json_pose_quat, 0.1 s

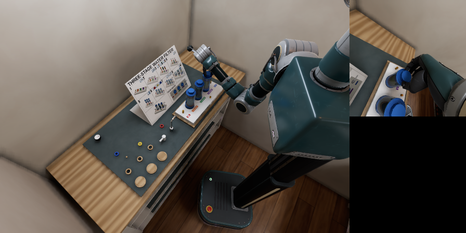R 283 -527 187, 1 1 -100, -60 -80 -1, 32, tips 13 23 124, 21 71 126, 3 69 126, -13 62 121, -28 64 109. Base. Camera 345 346 954, 9 -56 -82, -99 -16 0
{"arm": {"position": [0.283, -0.527, 0.187], "rotation": [0.004, -0.950, 0.313, -0.001], "gripper": 0.032, "thumb": [0.013, 0.023, 0.124], "index": [0.021, 0.071, 0.126], "middle": [0.003, 0.069, 0.126], "ring": [-0.013, 0.062, 0.121], "little": [-0.028, 0.064, 0.109]}, "base": [0.000, 0.000, 0.000]}

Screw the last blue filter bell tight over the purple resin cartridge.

{"arm": {"position": [0.281, -0.529, 0.186], "rotation": [0.006, -0.981, 0.195, -0.003], "gripper": 0.035, "thumb": [0.015, 0.020, 0.124], "index": [0.021, 0.075, 0.126], "middle": [0.003, 0.072, 0.126], "ring": [-0.013, 0.067, 0.121], "little": [-0.028, 0.069, 0.109]}}
